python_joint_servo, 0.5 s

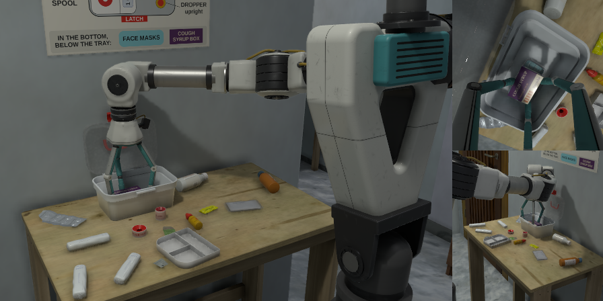R joints 82 -8 -79 47 -111 89 54, 614 184 40, 0 0 -100, -100 3 0, 61, tips 0 -37 200, 31 18 200, -32 20 200. Torso joints 251. Base. Camera -397 578 558, 78 -53 -35, -55 -83 3
arm.servo_j([1.426, -0.132, -1.374, 0.812, -1.933, 1.547, 0.949])
arm.gripper.move(0.061)
arm.move_thumb(0.000, -0.037, 0.200)
arm.move_index(0.031, 0.018, 0.200)
arm.move_middle(-0.032, 0.020, 0.200)
torso.move(0.251)
base.move(0.000, 0.000, 0.000)

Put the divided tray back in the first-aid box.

arm.servo_j([1.427, -0.132, -1.371, 0.811, -1.932, 1.548, 0.960])
arm.gripper.move(0.075)
arm.move_thumb(0.000, -0.044, 0.200)
arm.move_index(0.038, 0.022, 0.200)
arm.move_middle(-0.038, 0.022, 0.200)
